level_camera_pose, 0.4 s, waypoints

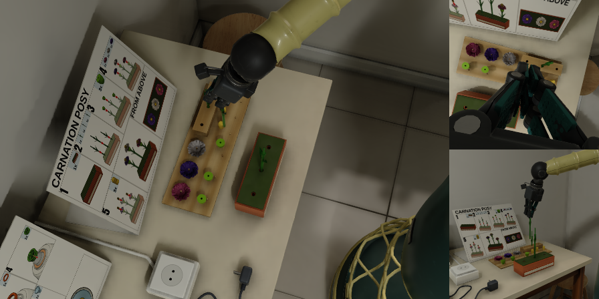R -68 1130 614, -36 92 13, 33 -1 94, 2. Base. Camera 1382, -4 92 40, 100 4 0
R483783404464592513533499594002 B500500500

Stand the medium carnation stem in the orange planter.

R497792368465593513534499594000
